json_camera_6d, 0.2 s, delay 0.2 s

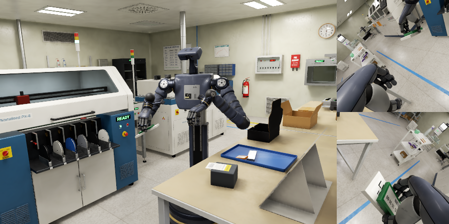R -141 113 1656, 3 98 20, -32 20 -93, 50, tips 15 15 124, 21 83 125, 4 79 125, -13 74 121, -27 88 110. L 163 74 1602, -9 99 13, 89 2 45, 30, tips 15 -24 124, 21 -69 125, 4 -70 125, -12 -69 122, -28 -72 109. Base. Camera 1428, -3 -98 -19
{"right": {"position": [-0.141, 0.113, 1.656], "rotation": [0.947, 0.032, -0.320, -0.320, 0.198, -0.927], "gripper": 0.050, "thumb": [0.015, 0.015, 0.124], "index": [0.021, 0.083, 0.125], "middle": [0.004, 0.079, 0.125], "ring": [-0.013, 0.074, 0.121], "little": [-0.027, 0.088, 0.110]}, "left": {"position": [0.163, 0.074, 1.602], "rotation": [-0.442, -0.152, 0.884, 0.893, 0.020, 0.450], "gripper": 0.030, "thumb": [0.015, -0.024, 0.124], "index": [0.021, -0.069, 0.125], "middle": [0.004, -0.070, 0.125], "ring": [-0.012, -0.069, 0.122], "little": [-0.028, -0.072, 0.109]}, "base": [0.000, 0.000, 0.000]}

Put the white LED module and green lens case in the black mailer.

{"right": {"position": [-0.142, 0.113, 1.656], "rotation": [0.947, 0.032, -0.320, -0.320, 0.199, -0.926], "gripper": 0.036, "thumb": [0.017, 0.040, 0.120], "index": [0.020, 0.065, 0.122], "middle": [0.004, 0.074, 0.124], "ring": [-0.013, 0.073, 0.121], "little": [-0.027, 0.089, 0.110]}, "left": {"position": [0.163, 0.075, 1.601], "rotation": [-0.442, -0.152, 0.884, 0.893, 0.019, 0.450], "gripper": 0.030, "thumb": [0.015, -0.024, 0.124], "index": [0.021, -0.069, 0.125], "middle": [0.004, -0.070, 0.125], "ring": [-0.012, -0.070, 0.121], "little": [-0.028, -0.072, 0.109]}, "base": [-0.008, 0.000, 0.000]}
